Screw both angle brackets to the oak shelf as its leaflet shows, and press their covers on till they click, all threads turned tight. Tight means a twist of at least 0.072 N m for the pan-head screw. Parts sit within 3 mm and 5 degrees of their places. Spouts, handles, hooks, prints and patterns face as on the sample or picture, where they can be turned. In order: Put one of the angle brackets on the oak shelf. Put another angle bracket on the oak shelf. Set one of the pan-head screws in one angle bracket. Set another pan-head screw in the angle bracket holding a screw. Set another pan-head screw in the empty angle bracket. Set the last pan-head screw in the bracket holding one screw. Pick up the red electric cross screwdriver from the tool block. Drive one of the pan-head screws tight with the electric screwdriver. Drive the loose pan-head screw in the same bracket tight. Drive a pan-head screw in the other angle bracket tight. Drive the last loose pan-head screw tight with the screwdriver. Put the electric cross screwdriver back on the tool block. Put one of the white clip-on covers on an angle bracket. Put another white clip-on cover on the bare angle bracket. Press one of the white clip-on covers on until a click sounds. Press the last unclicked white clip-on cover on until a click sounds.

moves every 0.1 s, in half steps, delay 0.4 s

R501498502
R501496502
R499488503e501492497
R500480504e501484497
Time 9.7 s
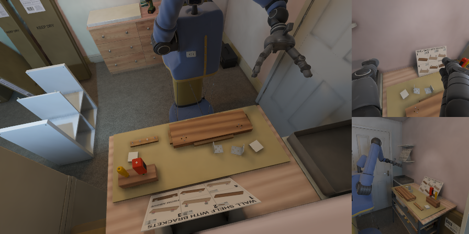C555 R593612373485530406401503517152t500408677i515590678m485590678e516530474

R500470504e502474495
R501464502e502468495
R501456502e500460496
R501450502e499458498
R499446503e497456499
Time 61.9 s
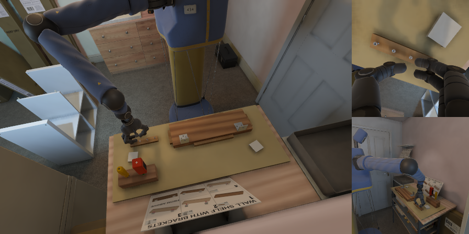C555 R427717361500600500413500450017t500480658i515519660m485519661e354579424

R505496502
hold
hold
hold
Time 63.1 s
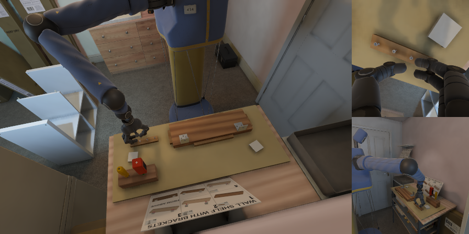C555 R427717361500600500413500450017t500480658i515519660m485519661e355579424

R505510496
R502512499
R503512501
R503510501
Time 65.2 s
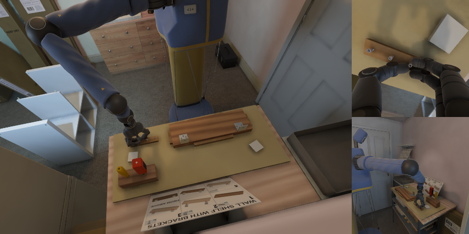C555 R428722359500600499413499451002t500486658i515510660m485509659e357581421

R501492504
R501484504
R508468503
R519454505
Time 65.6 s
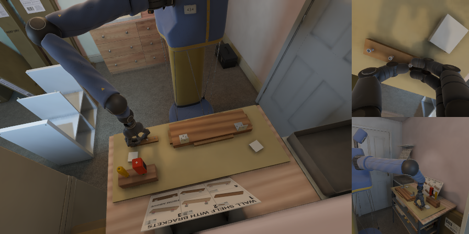C555 R428722359500600499413499451002t500486658i515510660m485510659e357581421

R538446509i500498499
R556444513e518480480
R577452515e533476464
R591460519
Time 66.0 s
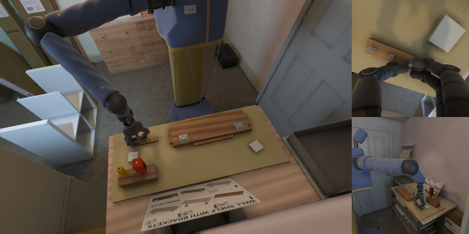C555 R429718360500600499413499451002t500486658i515511660m485510660e356580422

R598470520
R598474520
R600480519502498499500e558490445
R600486519e568488442
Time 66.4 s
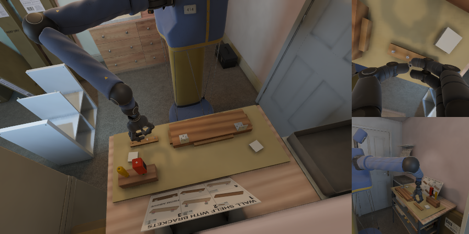C555 R442708362500600499413499451002t500486658i515510660m485510660e362575416

R603492516
R599498513
R589506509
R579512504
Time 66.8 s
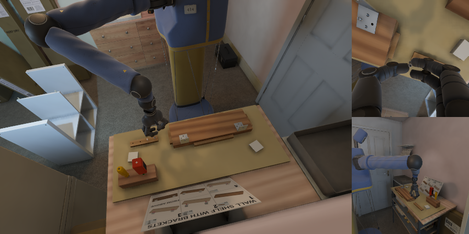C555 R462704365500600499413499450002t500486658i515510660m485510660e375572404

R558518501
R539518496
R519516495
R509512496
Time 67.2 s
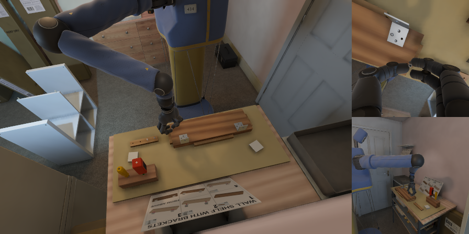C555 R480704367500600499413499450002t500486658i515510660m485510660e387573395

R504506499500498500500
Re502498499
hold
hold
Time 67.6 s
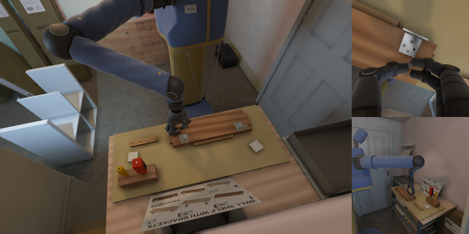C555 R489708366500600500413500450002t500486658i515510660m485510660e395576389

hold
hold
hold
hold
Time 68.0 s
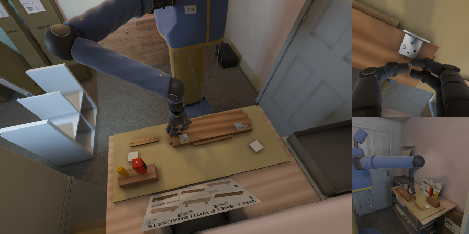C555 R490710366500600500414500449002t500486658i515510660m485510660e396576389

R501498502
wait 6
R502498499
R503498497
R505500490
R506500483
R507502478
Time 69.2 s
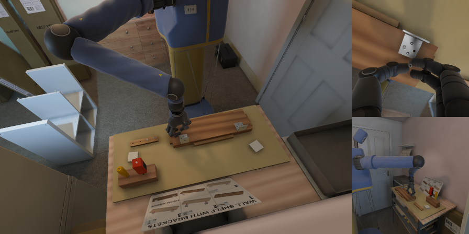C555 R490710366500600500414500449002t500486658i515510660m485510660e396576389

R507502480
R504502483
R505502490
R502504495
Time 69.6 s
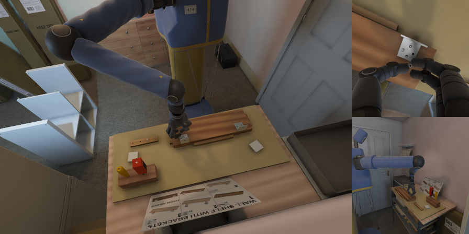C555 R490710362500600500414500449002t500486658i515510660m485510660e397576388

R502504499
R501504504
R500504504
R500502504
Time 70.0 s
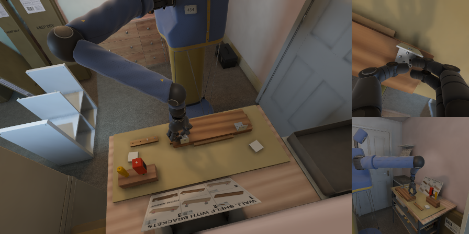C555 R491712359500600500414500449002t500486658i515510660m485510660e399577387

R501502504
hold
R501500502
hold
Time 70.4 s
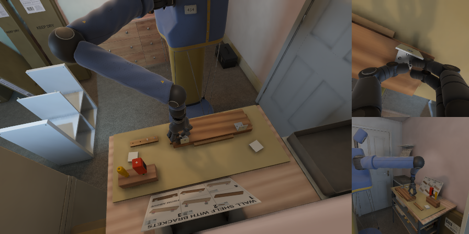C555 R491713359500600500414500449002t500486658i515510660m485510660e399578387

hold
hold
hold
hold
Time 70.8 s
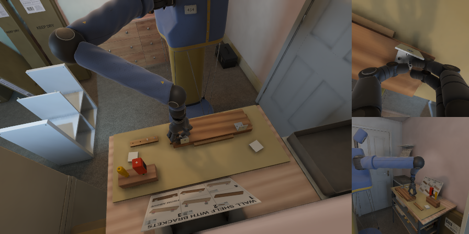C555 R491714359500600500414500449002t500486658i515510660m485510660e399578387

R503500503
R503502503
hold
R501498502
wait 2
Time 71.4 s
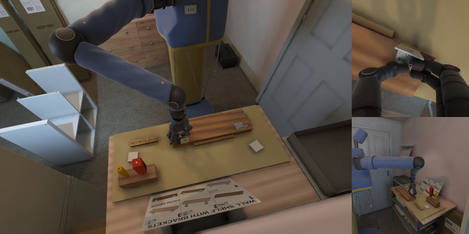C555 R491714359500600500414500449002t500486658i515510660m485510660e399578387

hold
hold
R501500502
R501502502
hold
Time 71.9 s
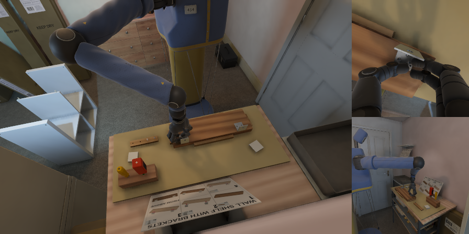C555 R491714359500600500414500449002t500486658i515510660m485510660e399579387

Ri500499500
R501498504t500499500i500501500m500501500
Rt500497500i500502500m500503500
Rt500496500i500504500m500504500
Rt500495501i500505500m500505500
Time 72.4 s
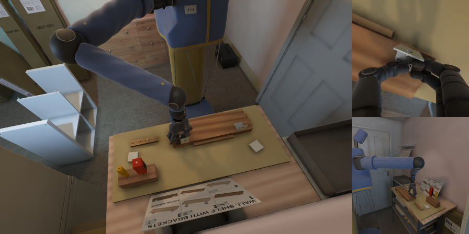C555 R491715359500600500414500449002t500486658i515510660m485510660e399579387

Rt500495501i500505500m500505500
Rt500495501
Rt500495501
hold
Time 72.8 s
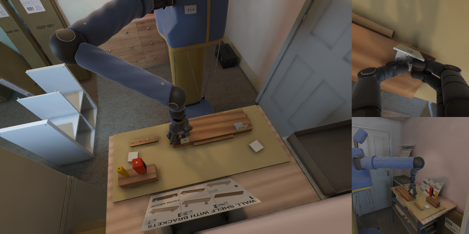C555 R491715359500600500414500449007t500484658i515513660m485513660e399579387

hold
hold
Rt500499502
hold
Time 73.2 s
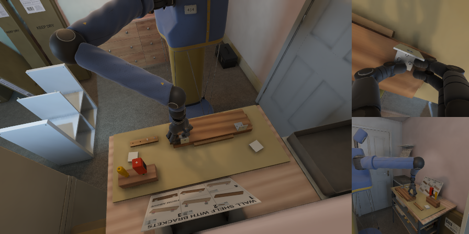C555 R491715359500600500414500449015t500479658i515517660m485517660e399579387

Rt500500502
hold
R500494506t500500501
R495490510t500499501i500502500m500502501
R481480518
R464470524t500501499
R444466528m500501500e439478536
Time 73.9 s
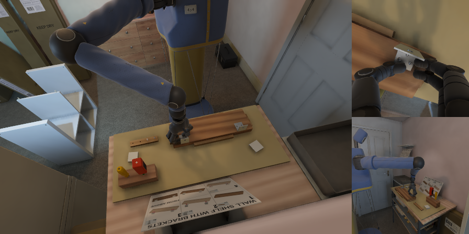C555 R491715359500600500414500449016t500479659i515517660m485517660e399579387

R427468526
R412476523
R406486517
R405492509
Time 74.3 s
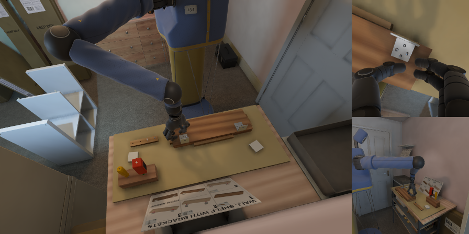C555 R483710363500600499414500449017t500479659i515519660m485519660e390576392

R403498505
R405504503e434506562
R410510500500500500500e439504560
R421518496
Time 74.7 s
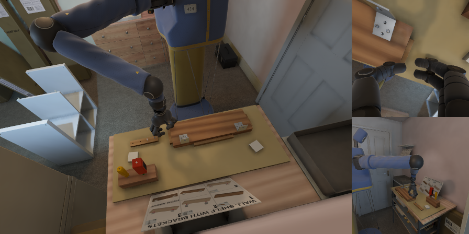C555 R464707367500600499414500449017t500479659i515519660m485519660e373575405

R433524494
R456530491
R477528492
R493520494
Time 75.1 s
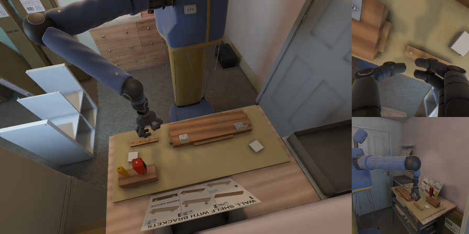C555 R446709366501600500414501449017t500479659i515519660m485519660e363575415

R499512498
R502504499
R503500501
R503498501
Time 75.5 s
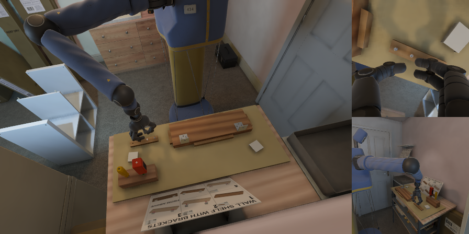C555 R438716364500600500414500449017t500479659i515519660m485519660e359579419

hold
hold
hold
hold
hold
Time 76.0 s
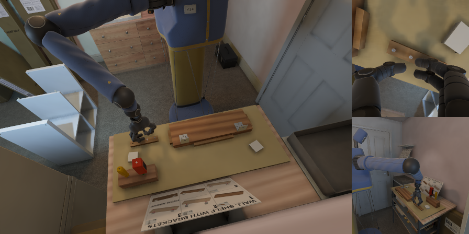C555 R438717364500600500414500449017t500479659i515519660m485519660e359579419

hold
R503498501
R504498499
R505502496498502501500
R507504495
R507506495498502501500
R507508495
R504512499500502500500
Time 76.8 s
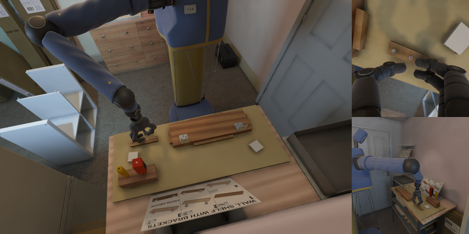C555 R438717363500600500414500449017t500479659i515519660m485519660e359579418

R503514501
R501512502
R501508502
R501506502
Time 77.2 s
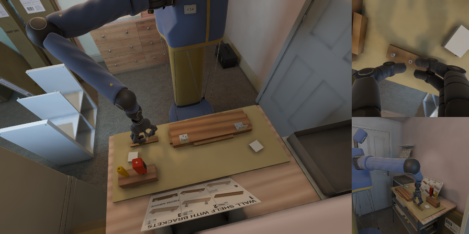C555 R439719362500600499413499451017t500479659i515519660m485519660e361581416

hold
R503500503
Rt500505500i500495500m500495500
hold
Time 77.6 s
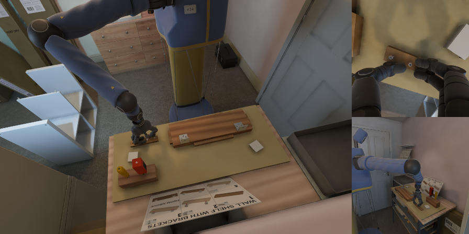C555 R439722362500600499413500451017t500479659i515519660m485519660e362582416

Ri500495500
Rt500503500i500495500m500495500
Rt500503500i500495500
Rt500503500i500495500m500496500
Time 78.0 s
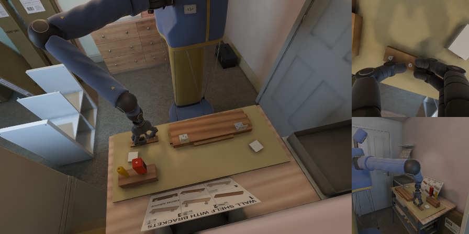C555 R439722361500600499413499451010t500483658i515516660m485516660e362582416

Rt500504500i500495500m500496500
Rt500498500i500501500m500496500
Rt500500499i500499499m500501500
Rm500502500
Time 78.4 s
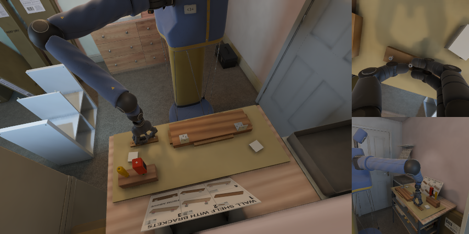C555 R439722361500600499413499451003t500486658i515511660m485512660e362582416

Rm500502500
Rt500501500i500499500
hold
hold
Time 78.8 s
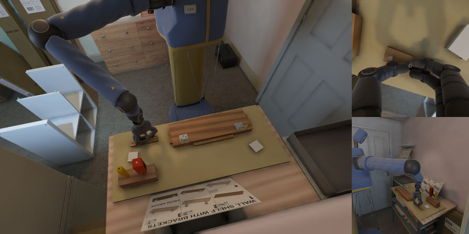C555 R439722361500600499413499451001t500486658i515510660m485509659e362582416

R501492504
R501482504
R510468505e502486499
R526458507500502500500
R552452512
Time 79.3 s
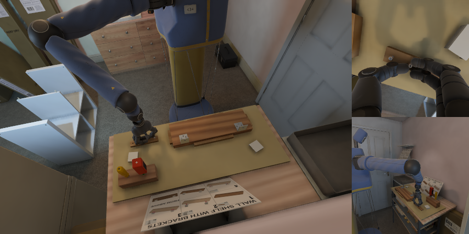C555 R439722362500600499413499451001t500486658i515510660m485510659e362582416

R575454516501504502500
R593464520501506502500
R603472522e558486445
R608476525500504500500e568486442
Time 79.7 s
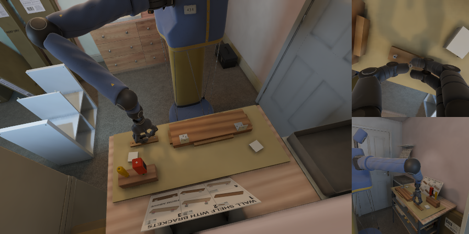C555 R442716362500600499412500452002t500486658i515511660m485510659e363578415

R608478525500506500500e572492442
R609482527502506499500e575496443
R611484526502506499500
R612484523
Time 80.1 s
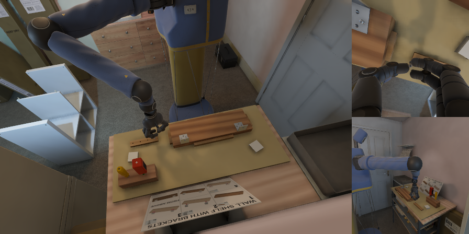C555 R462709366500600499411499455002t500486658i515511660m485510659e375575403

R610488524500504500500
R610488524499506498500e587498454
R610490524499506498500
R612488523500506500500
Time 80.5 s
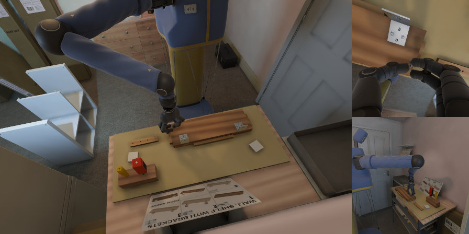C555 R485706371499600499409499459002t500486658i515511660m485510659e393574390

R613490525502504499500
R610492524501504497500
R609494522499506498500e601504472
R609494522500506500500
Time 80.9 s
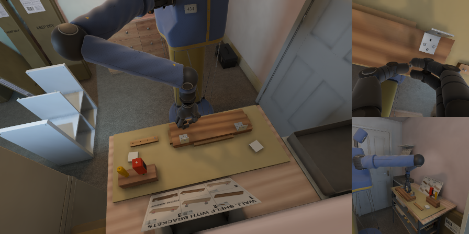C555 R506704375500600499408499462002t500486658i515511660m485510659e409573383

R613494521500504500500
R613496521499504498500
R611502521499506498500
R610502520499506498500
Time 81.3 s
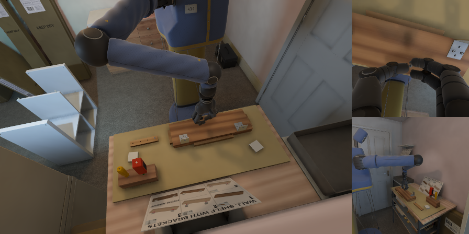C555 R532703380500600499406500466002t500486658i515511660m485510659e437574374

R607504517500504500500e608512497
R599508513500504500500
R588512511499504498500
R567516506499504498500
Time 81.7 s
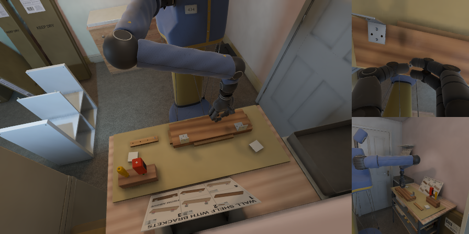C555 R553703383500600500405500469002t500486658i515511660m485510659e454577371

R545516500
R525514497
R512512498
R504506499
